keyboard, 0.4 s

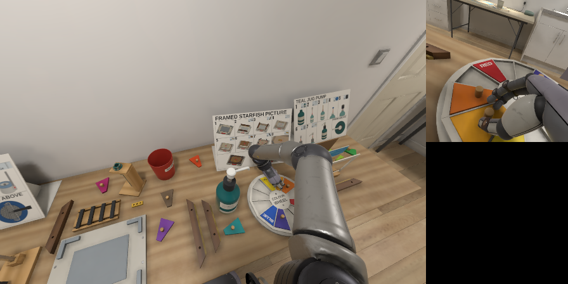R 322 658 379, 54 83 14, 23 1 -97, 21, tips 13 22 105, 20 56 105, 6 56 105, -8 34 55. Base. Camera 700, 0 71 70, 100 0 0

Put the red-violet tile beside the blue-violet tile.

> a18 r70 w14 q8
